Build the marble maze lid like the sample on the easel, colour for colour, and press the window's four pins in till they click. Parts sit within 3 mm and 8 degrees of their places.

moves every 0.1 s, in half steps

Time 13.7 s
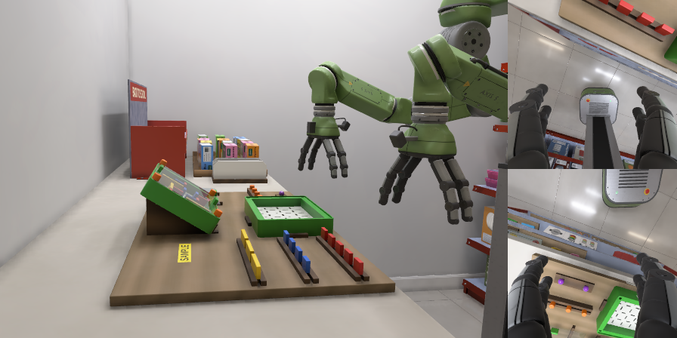C508 R552542540500600500550500413126t518426647i518574647m482574647r482426647e625501552 L580542432500600500450500587126t518574647i518426647m482426647r482574647e652495455

R502498499 L502498499t500499500i500501500m500501500r500499500
R499498498500498500500t500506500i500494500m500494500r500506500 L503498495498500501500t500494500i500506500m500506500r500494500
R494498495500496500500t500512500i500489500m500489500r500511500 L502500487494498502500t500488500i500512500m500512500r500488500
R483498491500492500500t500511500i500489500m500489500r500511500 L497498470487496506500t500489500i500512500m500512500r500488500
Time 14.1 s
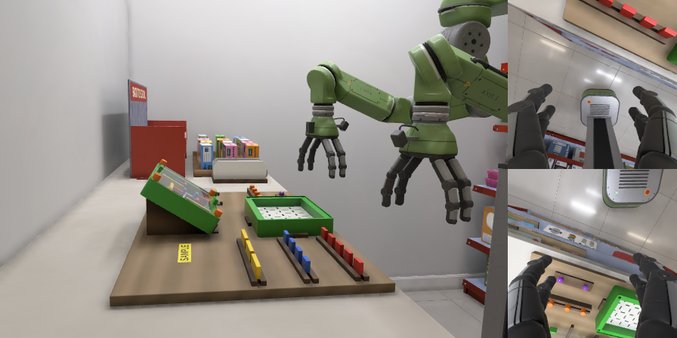C508 R550542539500600500552500414115t518435647i518565647m482565647r482435647e624501551 L579542430499600497449502586114t518565647i518435647m482435647r482565647e652495455

R470496484501486502500t500509499i500489499m500489499r500511499 L494496452478494509500t500491500i500511500m500511500r500489500
R464496477501478502500t500506500i500489500m500489500r500511500 L491492434470492511500t500494500i500511500m500511500r500489500
R465496473500474500500t500505500i500489500m500489500r500511500 L486484417462490513500t500495500i500511500m500511500r500489500
R488494487500474500500t500506500i500488500m500488500r500512500 L481472399454488520500t500495500i500511500m500511500r500489500
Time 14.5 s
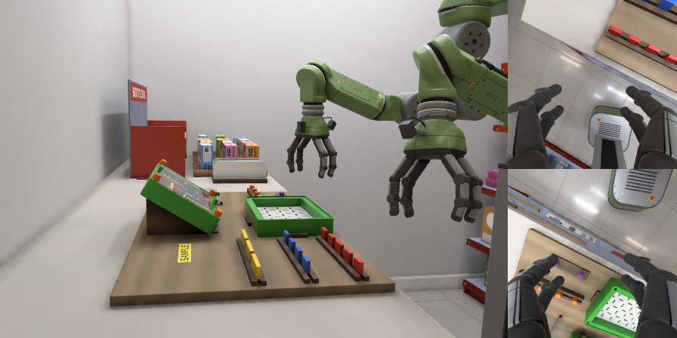C508 R543542534501600500565500424094t518443647i518553647m482553647r482447647e617499549 L576540413491596473443518580093t518557647i518448647m482448647r482552647e653498455

R525494507501474502500t500507500i500489500m500489500r500511500 L475456386446486529500t500493500i500511500m500511500r500489500
R545494518499478502500t500508500i500489500m500489500r500511500 L472436383441488534500t500492500i500511500m500511500r500489500
R541492517498486501500t500508500i500488500m500488500r500512500 L469416388439492539500t500491500i500511500m500511500r500489500
R524494512500492500500t500508500i500488500m500488500r500512500 L464402400438496545500t500491500i500512500m500512500r500488500
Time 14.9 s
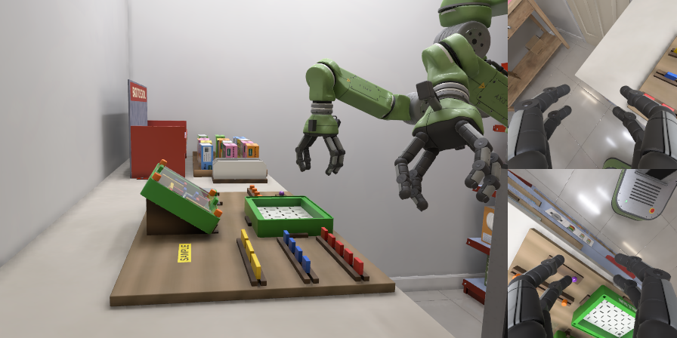C508 R549541537499600500575500434074t518451647i518541647m482541647r482459647e623498551 L570527390476575439432532566074t518549647i518459647m482459647r482541647e654503454

R509498503t500509500i500488500m500488500r500512500e502506499 L459392416441502547500t500491500i500512500m500512500r500488500e508518500
Rt500509500i500488500m500488500r500512500 L454384436443508548500t500492500i500512500m500512500r500488500
Rt500511500i500488500m500488500r500512500 L455380459448514549500t500490500i500513500m500513500r500487500
R502498501t500512500i500489500m500489500r500511500 L458378483450522548500t500488500i500513500m500513500r500487500
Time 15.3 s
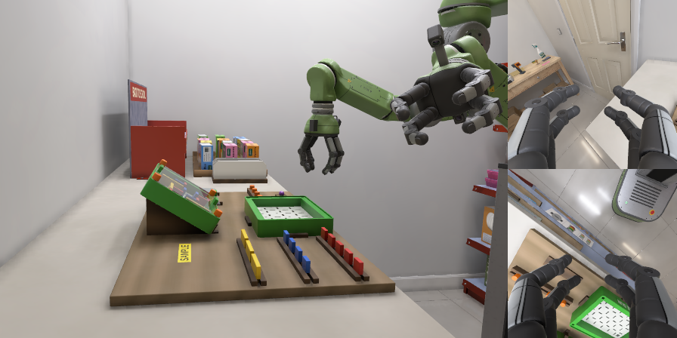C508 R550541538500600500576500435045t518464647i518525647m482525647r482475647e624499551 L558498375451527417423530556045t518536647i518475647m482475647r482525647e656507453

R505496503500498500500t500512500i500494500m500494500r500506500 L460378506453528545500t500488500i500512500m500512500r500488500
Rt500512500i500496500m500496500r500504500 L462384528458534542500t500487500i500506500m500506500r500494500
R504498499500500500500t500505499i500492498m500492498r500508498 L464392546461540539500t500487500i500504500m500504500r500496500
R502500499t500516494i500474489m500474489r500526489 L465410565463546532500t500495498i500509497m500509497r500491497
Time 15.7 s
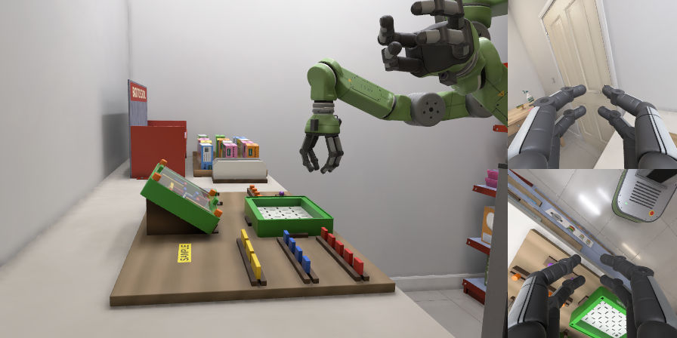C508 R551541538500600500576500435025t518477646i518517646m482517646r482483646e624499551 L548474382428487432431527567020t518520647i518483647m482483647r482517647e659511453

Rt500504500i500500499m500499500r500501500 L466426581466552527500t500484493i500526488m500526488r500474488
Rt500510497i500490496m500490496r500510496 L477446571474542518500t500496500i500499500m500499500r500501500e513494500
Rt500496503i500514505m500513504r500487504 L493470546484526511500t500489497i500510495m500510495r500490495
Rm500509503r500491503 L495486531491518505500t500504503i500486505m500491503r500509503
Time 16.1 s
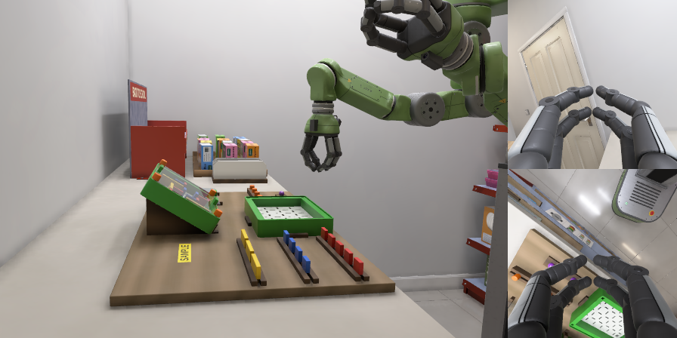C508 R550541538500600500576500435012t518484645i518512644m482512644r482488644e624499551 L543464396416469456447532579000t518510644i518495643m482493643r482507643e662510453

L497494524494514502500i500491503m500493503r500507503
L496490522495512504500
L500492527494514502500t500502501
L500492529494516502500
